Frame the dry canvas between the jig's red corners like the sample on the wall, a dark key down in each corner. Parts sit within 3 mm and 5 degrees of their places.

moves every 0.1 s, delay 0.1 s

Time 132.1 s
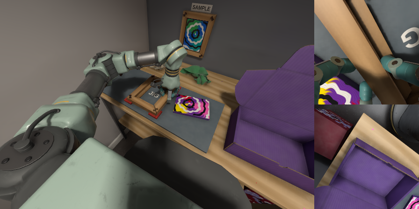C550 R620546243500600500413500549142t500418647i571541647m429541647e610491173 L512608352497600500417498556034t500529647i519488645m481488645e444561348 E529550

L499503499t500501500i503498501m498498501
Lt500502499i504498500m496498500
Lt500503499i505498500m495498500
Lt500506500i508497501m492496501
Lt500504500i507497501m493497501
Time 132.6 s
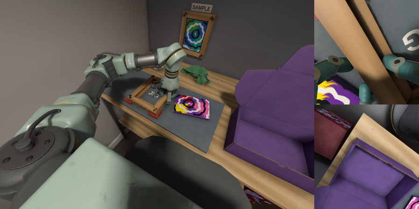C550 R620546243500600500413500549142t500418647i571541647m429541647e610491173 L512610352497600500417498556041t500533647i523485645m478486645e444562348 E529550

Lt500501500m494498501
L499496500
L499489500i502499500
L499480500
L499473499
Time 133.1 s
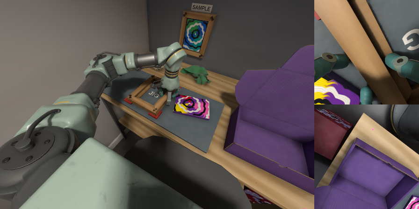C550 R620546243500600500413500549142t500418647i571541647m429541647e610491173 L512609352497600500417498556053t500536647i529483646m471483646e444561348 E529550

L499471499m499500500
L499472499
L499478499
L499486499
hold
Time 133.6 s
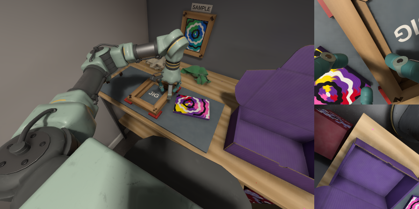C550 R620546243500600500413500549142t500418647i571541647m429541647e610491173 L512599352497600500417498556055t500536647i530482646m470483646e445554349 E529550

hold
hold
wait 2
L495504502
L491510505
L487517507
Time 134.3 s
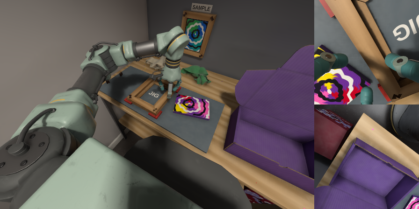C550 R620546243500600500413500549142t500418647i571541647m429541647e610491173 L512598353497600500417498556055t500536647i530482646m470483646e445553349 E529550

L487519507
L490517505
L494513502
L498510500
L499507499
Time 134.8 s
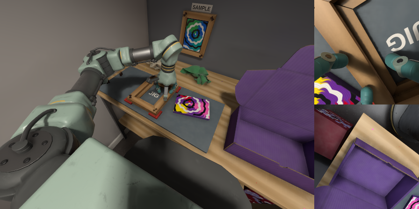C550 R620546243500600500413500549142t500418647i571541647m429541647e610491173 L508605355497600500417498556055t500536647i530482646m470483646e441557348 E529550

L499500499
L499492499
L499486500m499499501
L499483500
L499487499
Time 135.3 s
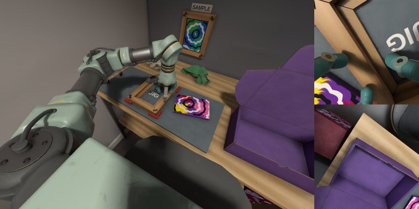C550 R620546243500600500413500549142t500418647i571541647m429541647e610491173 L508604355497600500417498556055t500536647i530482646m469482647e440557348 E529550

hold
hold
hold
L497493502500499500500
L492487506500497500500t500496500i497502500m504502500
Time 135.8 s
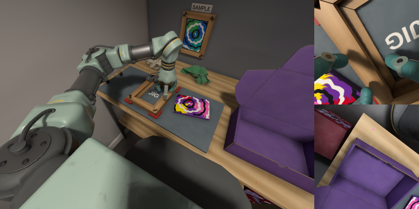C550 R620546243500600500413500549142t500418647i571541647m429541647e610491173 L508602355497600500417498556055t500536647i530482646m469482647e440555348 E529550

L478486517501492500500t500488500i490506500m511506500
L463491527502487499500t500488500m511506500
L451496536502483499500t500489500i490506500m511506499
L446499540502482499500t500497499i497502499m504503498
L446499542502482499500t500494498i493504498m508505497
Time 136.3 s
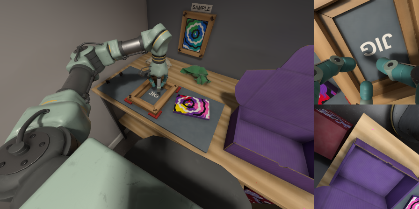C550 R620546243500600500413500549142t500418647i571541647m429541647e610491173 L496598364498600501410497543030t500522647i520488646m481488647e432553347 E529550

L446499542503481499500t500499500i500501500m500501500
L446499541503481499500t500497499i496502499m504502499
L446499541503481499500t500500501i500500501m499499501
L446499541503481499500t500499500i498501500m502501500
L446499541503481499500t500501501i500500501m499499501
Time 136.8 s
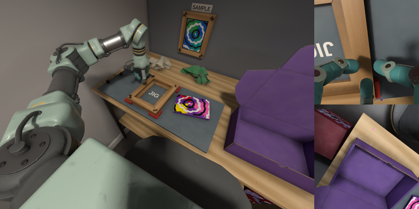C550 R620546243500600500413500549142t500418647i571541647m429541647e610491173 L474598382499600504401498516022t500519646i517490646m484491645e418552342 E529550

L446499540503481499500t500498499i497502499m502501499
L446499540503481499500t500500501i501500501m499499501
L447499541503481499500
L447498541503481498500t500501501
L448499540503482498500
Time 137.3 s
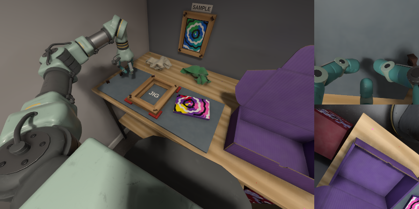C550 R620546243500600500413500549142t500418647i571541647m429541647e611491173 L452599400499600507401500489023t500519647i517491647m484490646e411551340 E529550

L452500537503483498500
L464506527502488499500
L479511515502492500500
L491511505
hold
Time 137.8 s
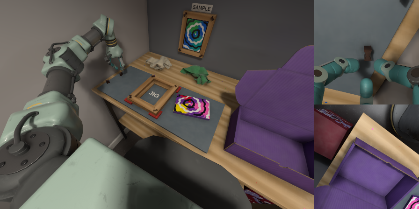C550 R620546243500600500413500549142t500418647i571541647m429541647e611491173 L436601413500600510405503470023t500519647i517490647m483490647e414551341 E529550

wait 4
L501499499
hold
hold
L501502499
L501507499
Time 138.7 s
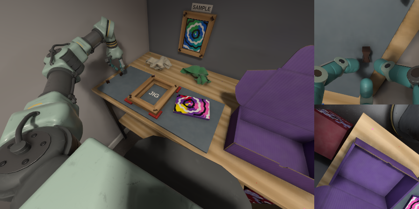C550 R620546243500600500413500549142t500418647i571541647m429541647e611491173 L436602413499599510405503469023t500519647i517490647m483490647e414552340 E529550

L501514500
L500519500
L500519500
L500515500t500495500i496502500m503502500
L501508500t500494500i495502500m504503500
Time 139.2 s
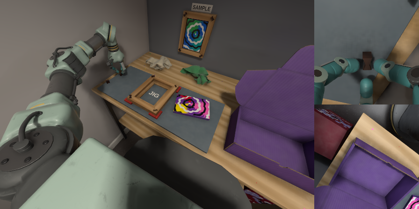C550 R620546243500600500413500549142t500418647i571541647m429541647e611491173 L436608413499599510405502469023t500519647i517490647m483490647e414555340 E529550

L500504499i495503500m504503500
Lt500494500i495503500m504503500
Lt500496500i496503500m505503500
Lt500496498i496503498m504502498
L500498499i495503497m504502498
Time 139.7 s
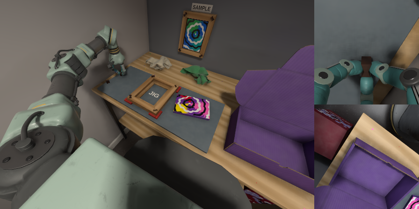C550 R620546243500600500413500549142t500418647i571541647m429541647e611491173 L436611414499599510405503469010t500512647i511493647m489494647e414557340 E529550

Lt500495498i494504497m504502498
L500497499
L500491499
L500482499
L501469498
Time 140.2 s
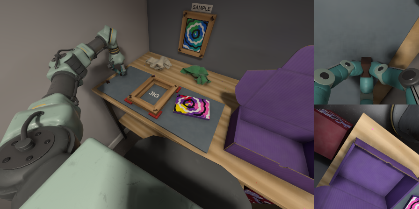C550 R620546243500600500413500549142t500418647i571541647m429541647e611491173 L436611414499599510405503469007t500511647i510493647m491495646e414556340 E529550

L504461497500503501500
L518465491499515502500
L533475485498529503500
L547487479497541503500
L553494477496546503500
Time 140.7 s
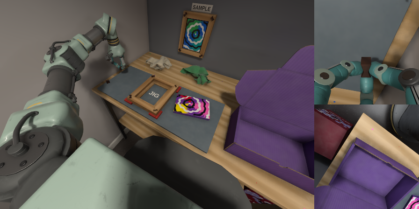C550 R620546243500600500413500549142t500418647i571541647m429541647e611491173 L441598412499600510402501482007t500511647i510493647m491495646e415550341 E529550

L555498476496547503500
L555499475496547503500
L554498475497547502500
L554498475497548502500e524499509
L554498476497548501500
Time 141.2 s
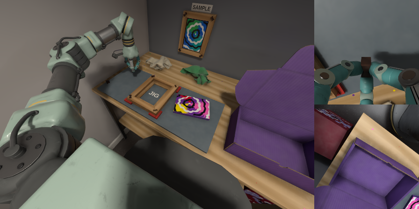C550 R620546243500600500413500549142t500418647i571541647m429541647e610491173 L463597402499600505412497548007t500511647i510493647m491495646e421548343 E529550

L555499476496548500500
L555499476496547500500
L555499476496547500500
L554498476497547499500
L554498476497548498500
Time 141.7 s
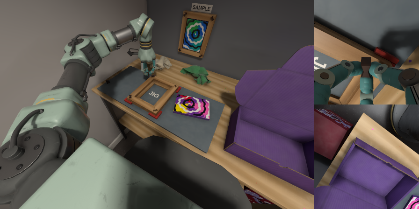C550 R620546243500600500413500549142t500418647i571541647m429541647e610491173 L486597392500600500463500593007t500511647i510493647m491495646e432546347 E529550

L554498476497548498500i495505497m503501499
L554499476497548498500
L554499476497547497500
L553500476498547496500
L551502478498544496500
